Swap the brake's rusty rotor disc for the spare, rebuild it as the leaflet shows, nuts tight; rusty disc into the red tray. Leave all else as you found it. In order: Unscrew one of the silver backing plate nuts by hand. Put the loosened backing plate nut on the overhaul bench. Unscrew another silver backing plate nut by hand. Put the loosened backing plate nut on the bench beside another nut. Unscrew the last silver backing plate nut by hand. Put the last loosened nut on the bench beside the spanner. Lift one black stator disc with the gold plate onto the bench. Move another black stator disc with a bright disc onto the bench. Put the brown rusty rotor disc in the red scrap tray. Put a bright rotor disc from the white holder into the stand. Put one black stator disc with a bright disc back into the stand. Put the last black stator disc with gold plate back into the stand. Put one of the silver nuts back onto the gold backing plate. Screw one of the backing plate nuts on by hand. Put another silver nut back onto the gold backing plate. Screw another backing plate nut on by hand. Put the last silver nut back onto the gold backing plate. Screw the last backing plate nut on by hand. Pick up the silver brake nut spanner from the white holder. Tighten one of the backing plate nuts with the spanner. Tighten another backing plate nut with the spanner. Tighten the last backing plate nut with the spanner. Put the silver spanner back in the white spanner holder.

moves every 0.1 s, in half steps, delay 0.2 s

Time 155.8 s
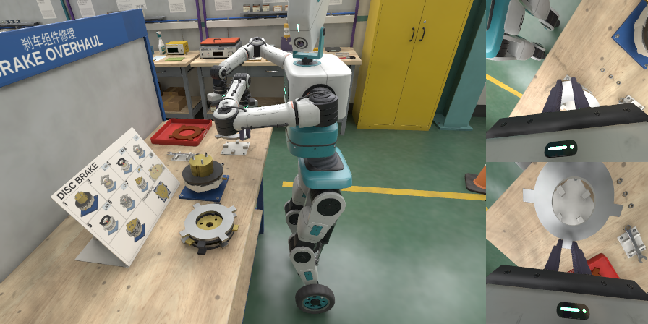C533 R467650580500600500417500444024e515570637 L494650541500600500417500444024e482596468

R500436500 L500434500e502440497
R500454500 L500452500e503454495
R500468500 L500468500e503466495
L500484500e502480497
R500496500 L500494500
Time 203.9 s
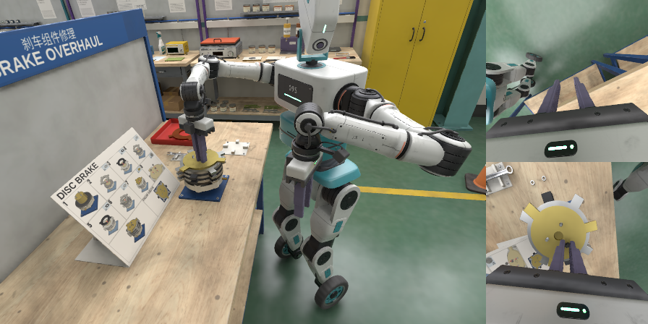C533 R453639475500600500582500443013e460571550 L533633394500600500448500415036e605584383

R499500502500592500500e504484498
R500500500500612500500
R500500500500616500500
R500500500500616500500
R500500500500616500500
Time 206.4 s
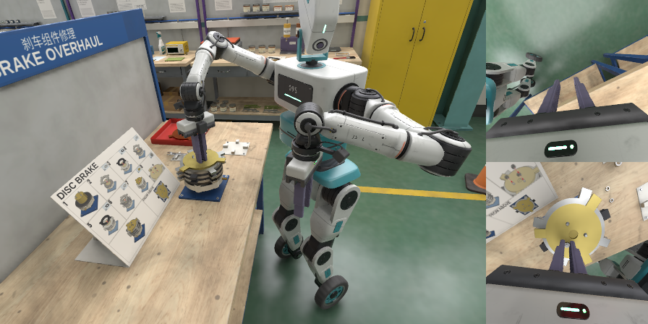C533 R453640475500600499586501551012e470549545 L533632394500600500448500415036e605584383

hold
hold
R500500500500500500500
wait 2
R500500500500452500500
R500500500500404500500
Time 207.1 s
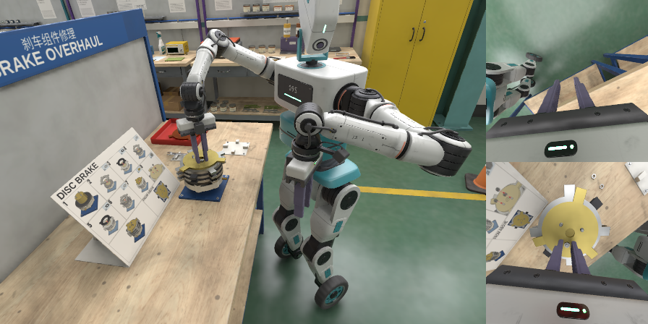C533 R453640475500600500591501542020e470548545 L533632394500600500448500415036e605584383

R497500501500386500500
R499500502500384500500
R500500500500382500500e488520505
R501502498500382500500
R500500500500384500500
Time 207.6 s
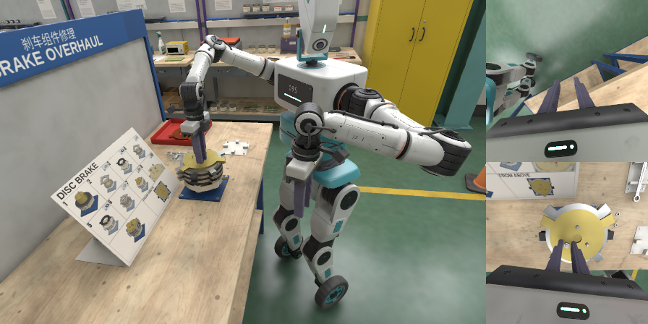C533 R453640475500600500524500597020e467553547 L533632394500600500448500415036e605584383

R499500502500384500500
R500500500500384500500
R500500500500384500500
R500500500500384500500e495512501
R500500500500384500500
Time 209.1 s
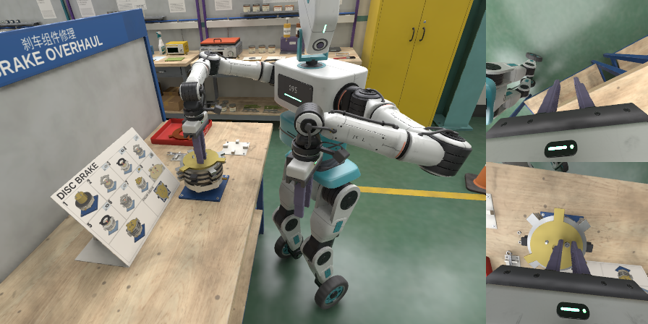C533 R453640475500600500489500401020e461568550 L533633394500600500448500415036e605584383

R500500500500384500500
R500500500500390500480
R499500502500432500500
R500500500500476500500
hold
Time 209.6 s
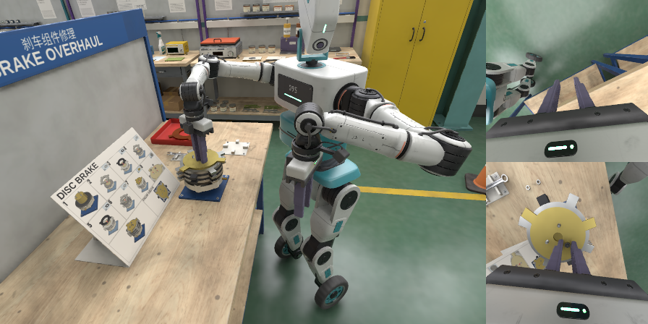C533 R453640475500600500579500439020e460571550 L533632394500600500448500415036e605584383

hold
hold
R500500500500508500500
R500500500500548500500
R500500500500592500500e503486499
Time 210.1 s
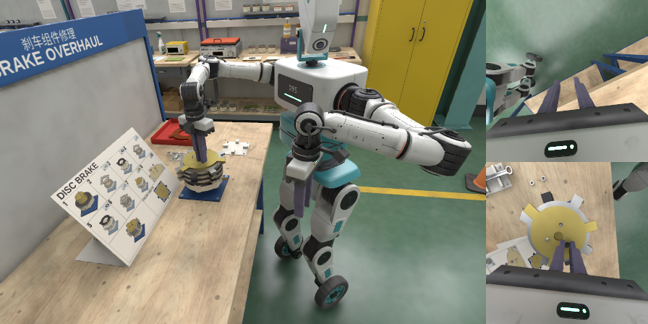C533 R453640475500600500581500442012e460571550 L533632394500600500448500415036e605584383

R500500500502612501500
R500500500502616501500
R499500502500616500500
R499500502500616500500
R499500502500616500500e505482499
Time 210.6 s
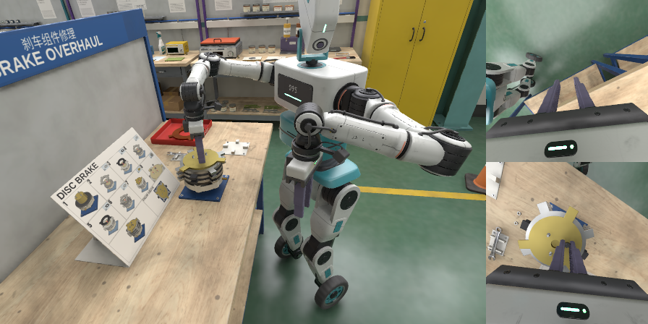C533 R453640475500600500506500400012e460569550 L533633394500600500448500415036e605584383

R499500502500616500500
R499500502500616500500
R499500502502616501500
R499500502502616501500
R499500502500618500500e506480497
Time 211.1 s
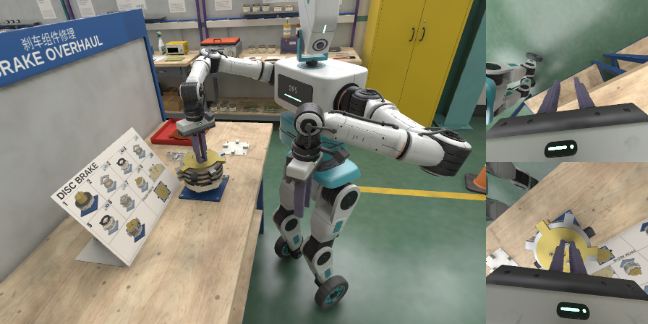C533 R453640475500600500409500458012e462565549 L533632394500600500448500415036e605585383

R499500502500618500500
R499500502500616500500
R499500502502616501500
R500500500502616501500
R500500500500616500500e511476493
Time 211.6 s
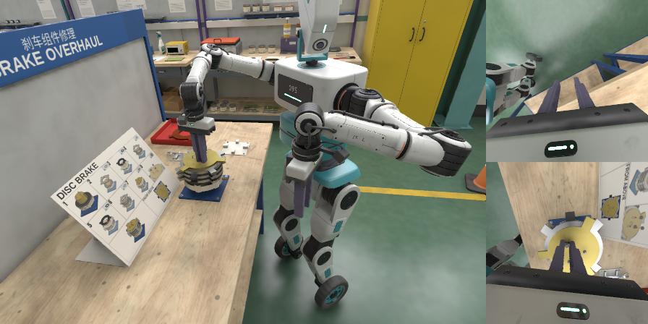C533 R453640475500600499415501552012e463561549 L533633394500600500448500415036e605584383

R500500500500616500500
R500500500502616501500
R500500500500616500500
R500500500500616500500
R500500500500616500500e516474488
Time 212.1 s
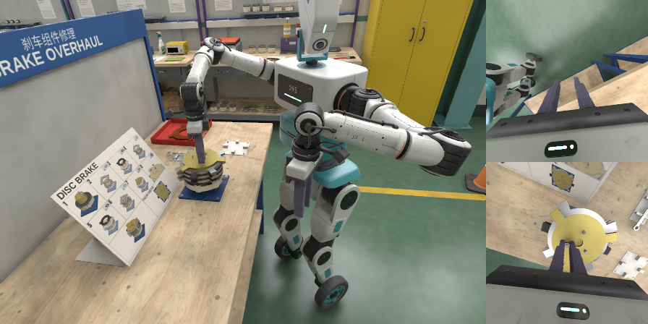C533 R453640475500600500507500600013e466555547 L533632394500600500448500415036e605584383

R500500500500616500500
R500500500500608500510
R500500500500568500508
hold
R500500500501504498500
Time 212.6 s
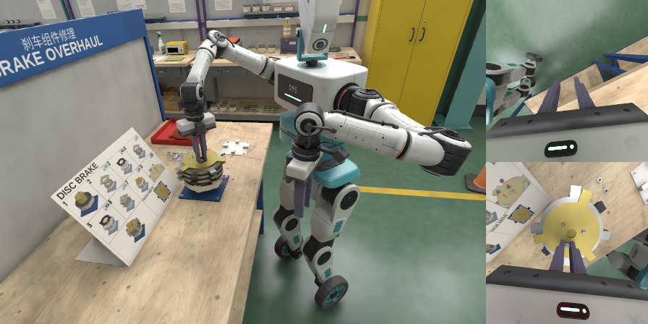C533 R453640475500600499589501546012e470549545 L533632394500600500448500415036e605584383

R500500500500492500500
R500500500500450500500
R500500500500408500500
R500500500500388500500
R500500500500384500500
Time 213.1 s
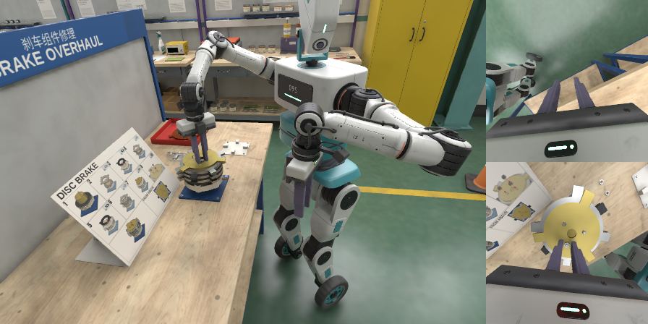C533 R453640475500600500571500571021e468551546 L533632394500600500448500415036e605584383

R500500500500384500500e489518507
R498500499500384500500
R500500500500384500500
R499502502500384500500
R500502500500384500500
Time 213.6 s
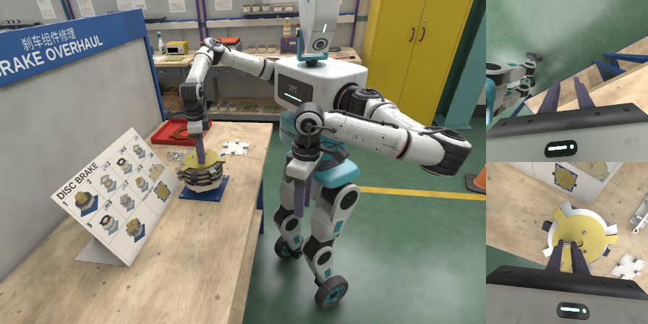C533 R453640475500600500481500598021e466556547 L533632394500600500448500415036e605584383

R500500500500384500500
R500500500498384499500e494514506
R500500500498384499500
R500500500500384500500
R500500500500384500500
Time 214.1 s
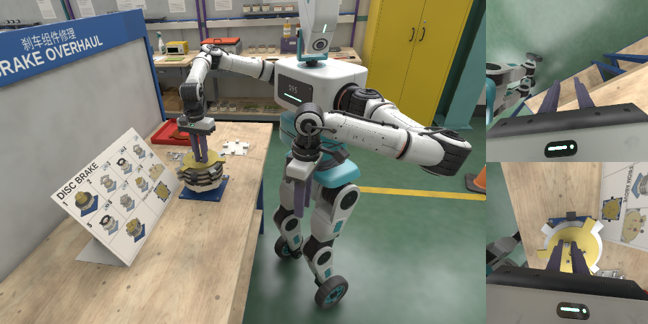C533 R453640475500600500404500528021e463561549 L533633394500600500448500415036e605584383

R500500500500384500500
R500500500500384500500e496510502
R500500500500382500500
R500500500500382500500
R500502500500384500500
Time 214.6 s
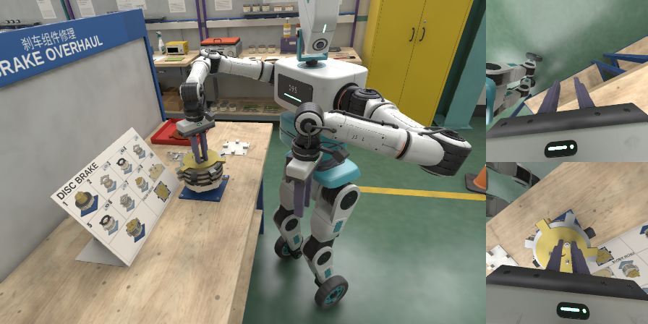C533 R453640475500600500431500428021e461566550 L533632394500600500448500415036e605584383

R500500500500384500500
R500500500500384500500
R502500501500384500500e498506499
R500500500500384500500
R500500500500392500480
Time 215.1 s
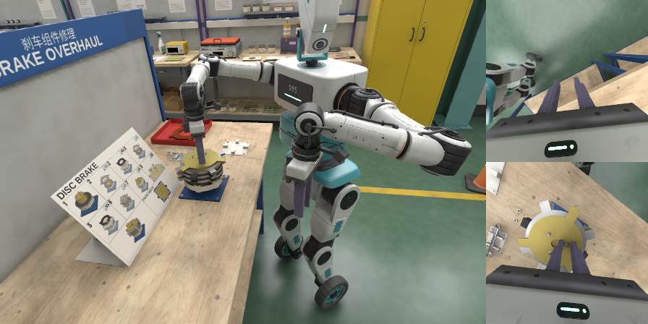C533 R453640475500600500532500405021e460570550 L533632394500600500448500415036e605584383

R500500500500432500500
R500500500
hold
R500500500500500500500
hold
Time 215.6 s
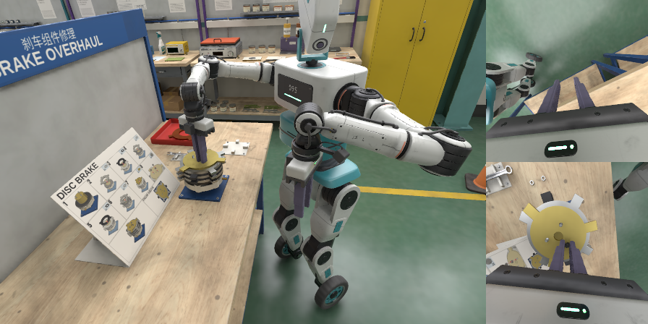C533 R453640475500600500582500442013e460572550 L533632394500600500448500415036e605584383

hold
R500500500502548501500
R500500500500598500500
R500500500500616500500e504482500
R499500502500616500500
R500500500500616500500
R499500502500616500500
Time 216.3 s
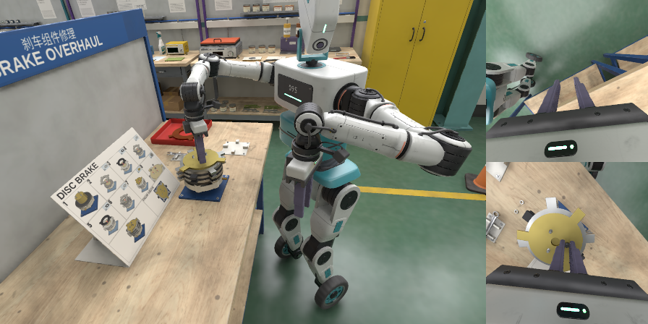C533 R453640475500600500527500404013e460570550 L533633394500600500448500415036e605584383

R500500500500616500500
R499500502500616500500
R499500502500616500500e505484496
R499500502500616500500
R499500502500616500500
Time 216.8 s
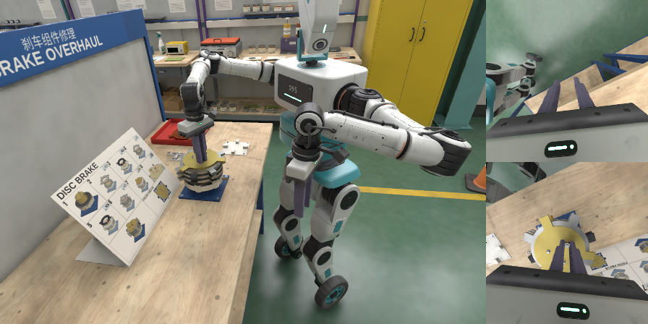C533 R453640475500600500427500431013e461567550 L533632394500600500448500415036e605584383

R499500502500616500500e507480495
R499500502500616500500
R500500500500616500500
R500500500501616498500
R500500500500618500500
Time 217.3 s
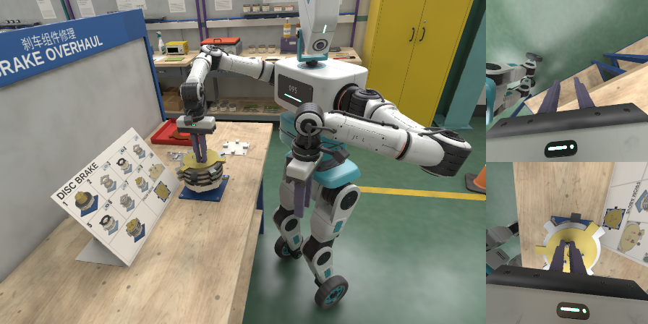C533 R453640475500600500409500542013e463561549 L533633394500600500448500415036e605585383

R500500500500618500500e510476494
R500500500500616500500
R500500500500616500500
R500500500502616501500
R500500500503616499500
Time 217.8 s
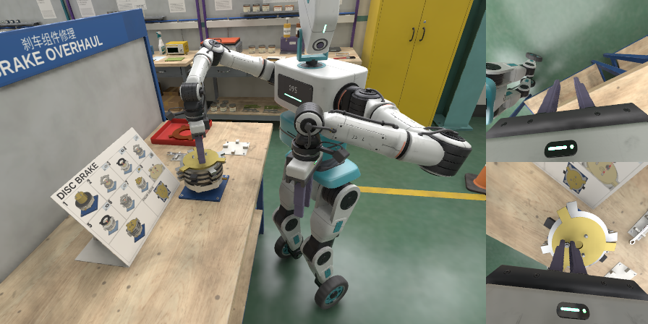C533 R453640475500600499486501599013e465557548 L533632394500600500448500415036e605584383

R500500500500616500500e516474488
R500500500500616500500
R500500500500608500510
R500500500500568500508
hold
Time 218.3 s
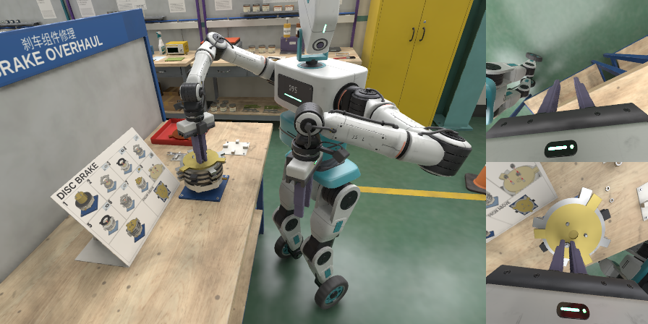C533 R453640475500600500581500559013e469551546 L533632394500600500448500415036e605584383

hold
R500500500500500500500
hold
R500500500500492500500
R500500500500452500500
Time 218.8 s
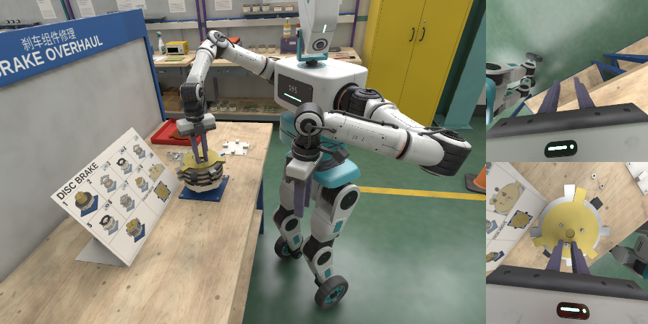C533 R453640475500600500591500542021e470549545 L533633394500600500448500415036e605584383

R500500500500408500500
R499500502500388500500
R497500501500384500500
R500502500500384500500
R500500500500384500500e491516504
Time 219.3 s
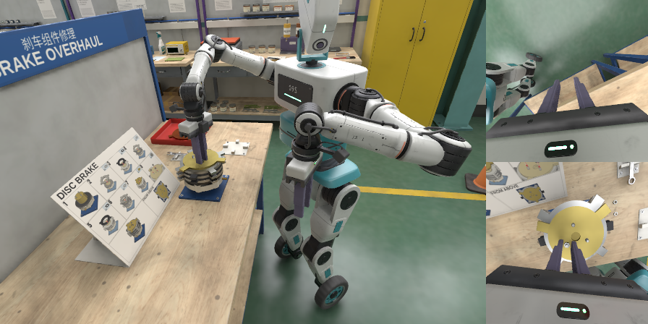C533 R453640475500600500545500589021e467553547 L533632394500600500448500415036e605584383

R500500500500384500500
R500500500500384500500
R500502500500384500500
R500500500500384500500
R500500500498384499500
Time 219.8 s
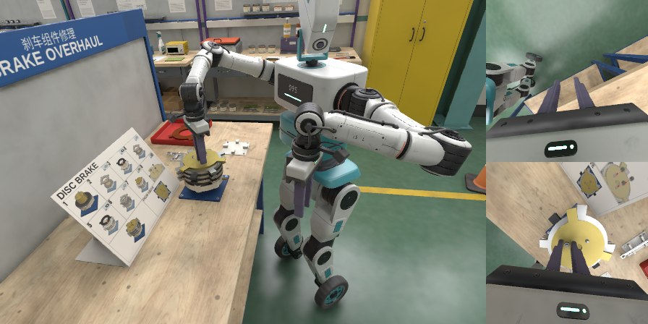C533 R453640475500600500441500581021e464559548 L533632394500600500448500415036e605584383

R500500500498382499500e494514506
R500500500500382500500
R500500500500384500500
R500500500500384500500
R500500500500384500500
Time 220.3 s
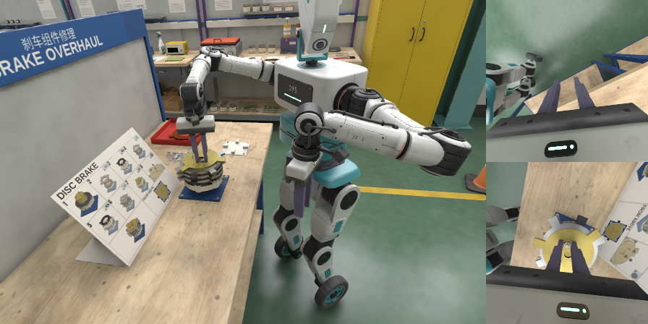C533 R453640475500600500401500485021e462563549 L533633394500600500448500415036e605584383

R500500500500384500500e497510505
R500500500500384500500
R500500500500384500500
R500502500500384500500
R500500500500384500500
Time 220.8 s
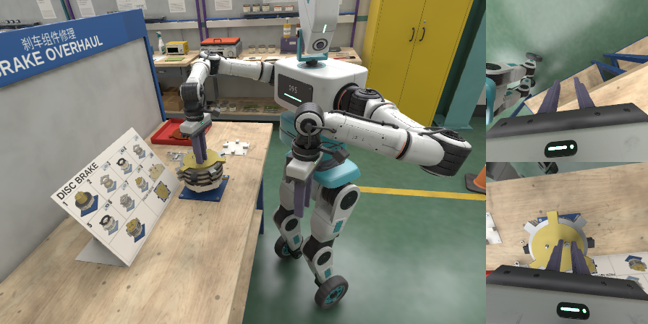C533 R453640475500600500468500405021e461567550 L533632394500600500448500415036e605584383

R500500500500384500500e498506499
R500500500500384500500
R500500500500392500480
R500500500500432500500
R500500500500476500500
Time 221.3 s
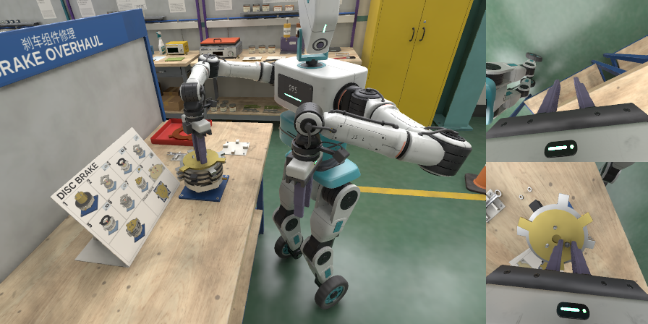C533 R453640475500600500568500427021e460571550 L533632394500600500448500415036e605584383

hold
R499500502502508501500
R499500502502548501500
R499500502500594500500
R500500500500614500500e503486502
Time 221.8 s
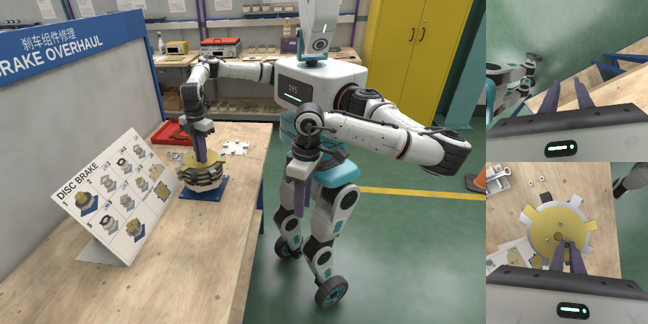C533 R453640475500600500578500437013e460572550 L533633394500600500448500415036e605584383

R500500500500618500500
R500500500500618500500
R500500500500618500500
R500500500500618500500e504484500
R500500500500616500500
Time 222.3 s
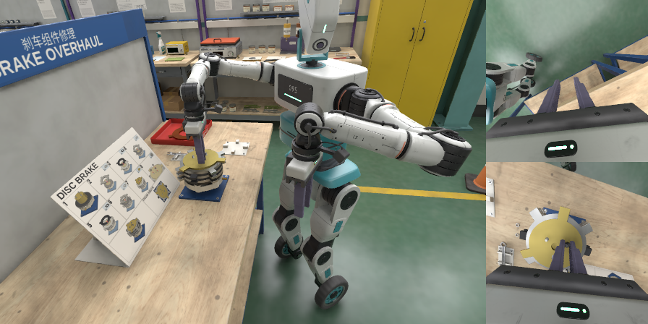C533 R453640475500600500483500402013e460569550 L533633394500600500448500415036e605584383

R500500500500616500500
R500500500500618500500
R500500500500618500500e506480497
R500500500500618500500
R500500500500618500500
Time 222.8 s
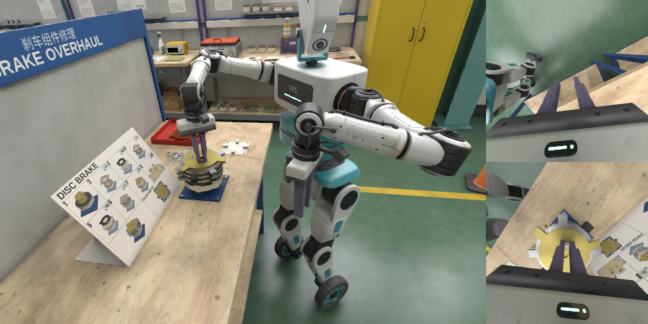C533 R453640475500600500402500481013e462564549 L533632394500600500448500415036e605584383

R500500500500618500500
R500500500500618500500e508480498
R500500500500618500500
R500500500500618500500
R500500500500618500500
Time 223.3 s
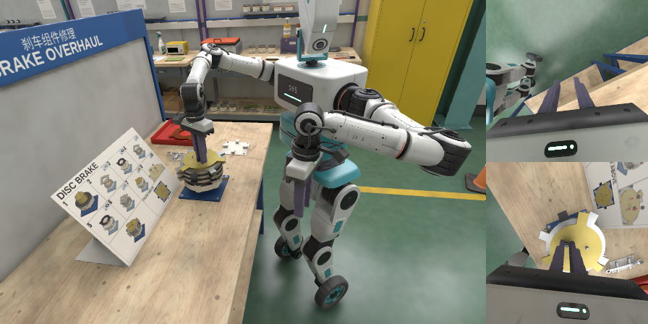C533 R453640475500600500431500572013e463560549 L533633394500600500448500415036e605584383

R500500500500616500500e511478493
R500500500500616500500
R500500500500618500500
R500500500500618500500e516474488
R500500500500618500500
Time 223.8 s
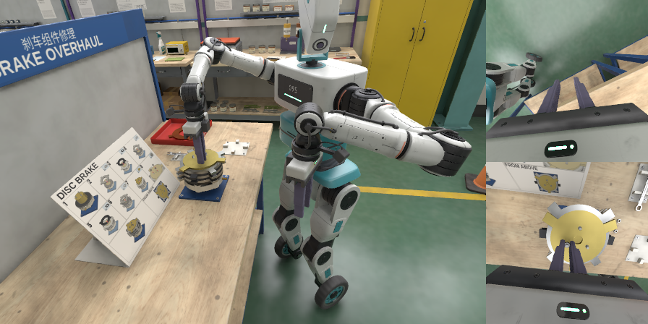C533 R453640475500600500533500594013e466555547 L533633394500600500448500415036e605584383

R500500500500610500500
R499500502500568500500
R499500502501526498500
hold
hold
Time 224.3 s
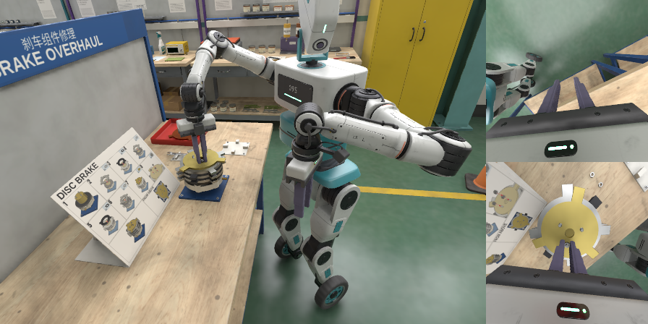C533 R453640475500600499593500537013e469549545 L533633394500600500448500415036e605584383

R500500500502500501511
hold
hold
hold
hold
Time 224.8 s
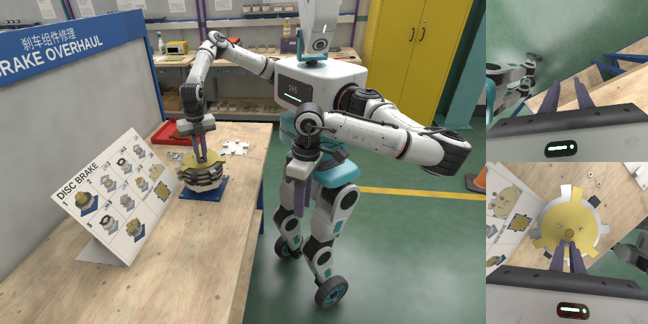C533 R453640475500600500593500537013e470550545 L533632394500600500448500415036e605584383

hold
R500498500
R500486507500492500500
R500476516500482500500
R501480538498458499500
R503492559498434499500
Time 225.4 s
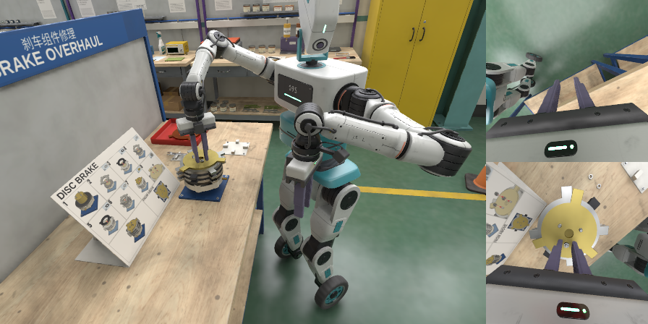C533 R453639476500600501592500540024e470549545 L533633394500600500448500415036e605584383

R502500580500414500500
R504500593500400500500
R505500600500392500500e491512603
R505500600500390500500e498516603
R506502598502390501500e503524599
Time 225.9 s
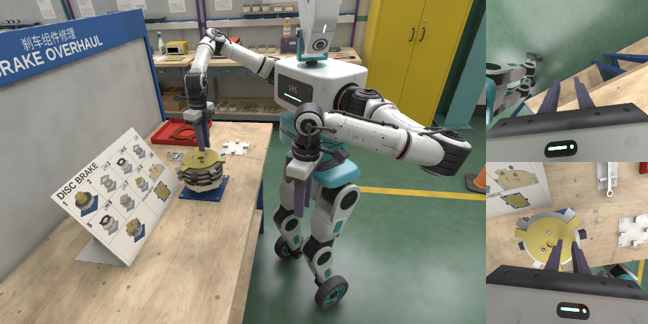C533 R455637496500600499541501591024e466549565 L533633394500600500448500415036e605584383

R505508595502390501500e507534596
R504528585503390499500e506542582
R503550571503392499500e504546565
R502580548501400498500e497548537
R501602526501412498500e488546509
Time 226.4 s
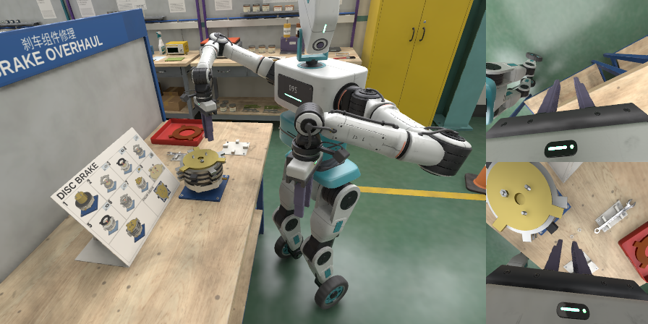C533 R456641521500600499443500582024e468557592 L533632394500600500448500415036e605584383

R499606509500428500500e481554496
R499592502500444500500e482554492
R500566500500462500500e487538490
R500540500499476502500e493520492
R500518500e498510496
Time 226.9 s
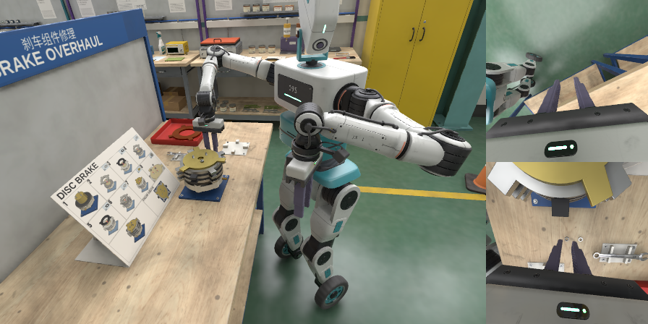C533 R456666526501600500403501526024e465571596 L533633394500600500448500415036e605584383

R500506500
R500500500500500500500
hold
hold
R501516498500502500500
R501530498
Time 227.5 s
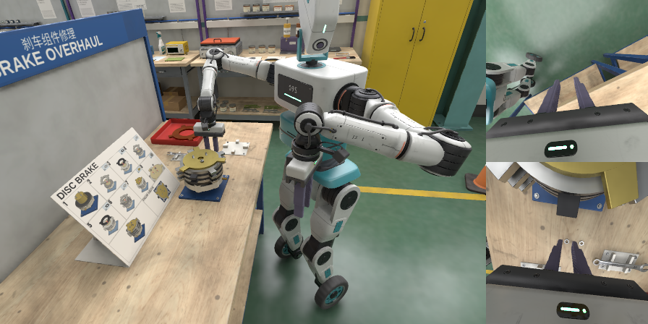C533 R456670526500600500402500519024e464574595 L533633394500600500448500415036e605584383

R501534498500502500500
R500526500
R500514500
hold
hold
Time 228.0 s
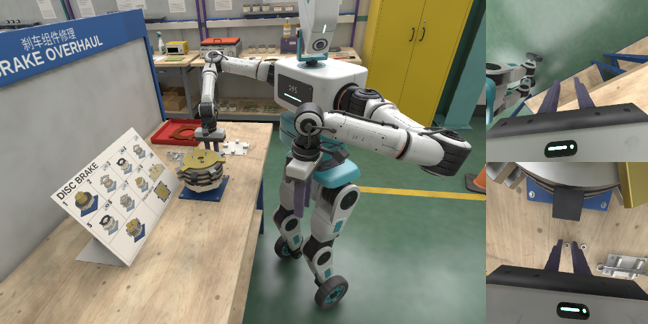C533 R457676526500600500402500520024e463576593 L533633394500600500448500415036e605584383

R500500500500500500476
hold
hold
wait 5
R500484500500494500500
R500466500500486500500
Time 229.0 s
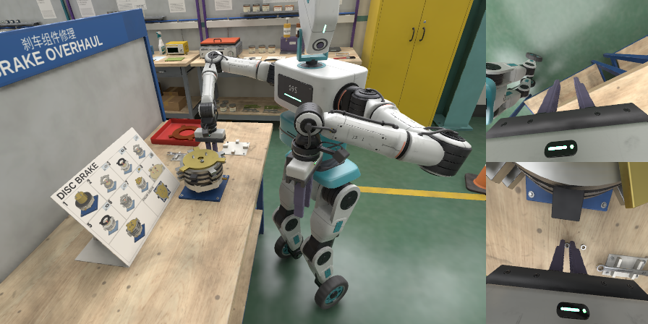C533 R456677526500600500402500520012e462577593 L533632394500600500448500415036e605584383

R501440498500468500500
R500418500500448500500
R500396500500432500500e517460519
R501384498501418498500e516456512
R496384486503406499500e510460499
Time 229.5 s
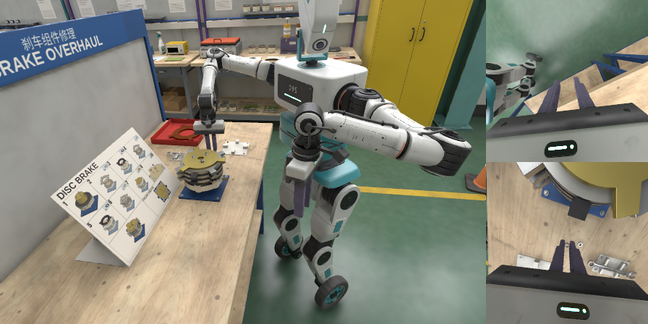C533 R456664525500600499400500496012e465572596 L533633394500600500448500415036e605584383

R491398472503396499500e500468477
R483426449500388500500e489474452
R479456428500384500500e480482431
R476482414500384500500e476494414
R474496406500384500500e478504406
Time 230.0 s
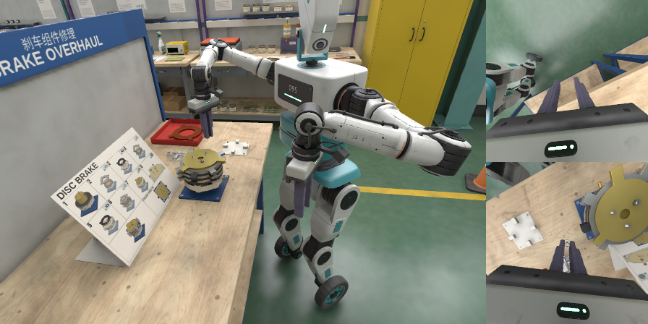C533 R455636519500600500441500419012e466563593 L533632394500600500448500415036e605584383

R470500404499384502500e482510404
R469500406499386502500e487514407
R475502416497400501500e493514417
R478504430497416501500
R483510453499442502500
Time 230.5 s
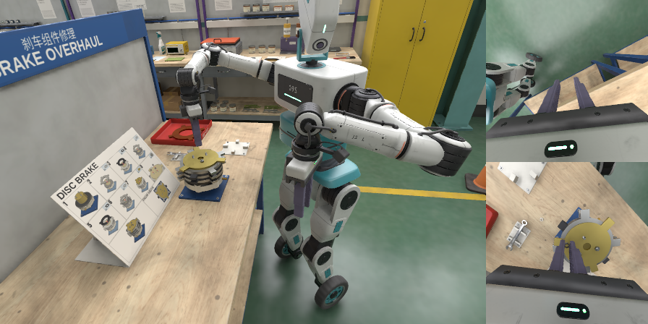C533 R447634495501600501544501410012e460563568 L533632394500600500448500415036e605584383

R490514473499466502500
R497510489
R499504497499496502500
hold
hold
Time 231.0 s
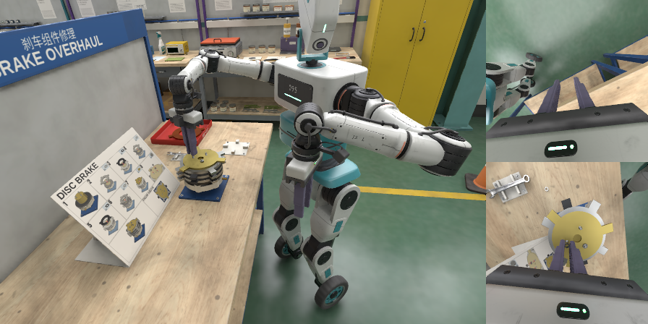C533 R444636483500600500580500440012e460567557 L533633394500600500448500415036e605584383

hold
R501504503
R501508503
R501510503
R499510502
R500512500
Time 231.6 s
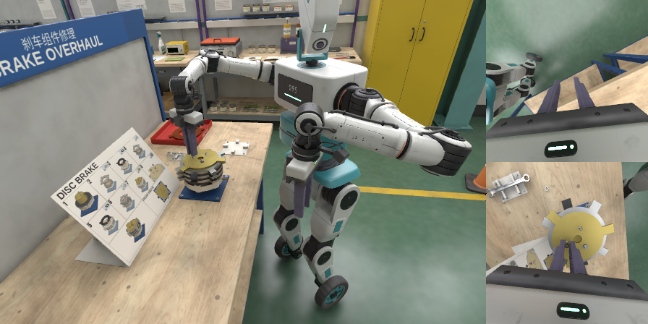C533 R444637484500600500580500440012e460567557 L533632394500600500448500415036e605584383

R500512500
hold
R500500500
hold
hold
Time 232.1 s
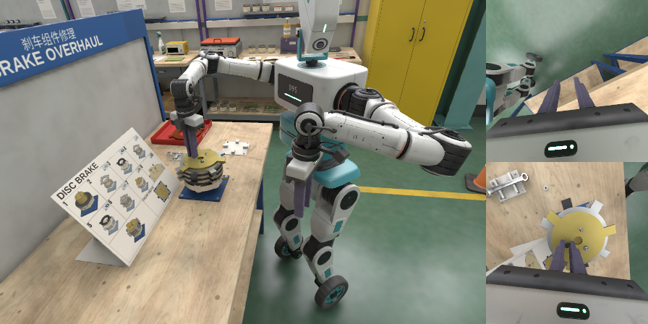C533 R444639484500600500580500440012e459568557 L533633394500600500448500415036e605584383

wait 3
R500500500500550500500
R500502500500598500500
R500502500500616500500
R498502499498618499500e504484500
R498502499498618499500
R498502499500618500500
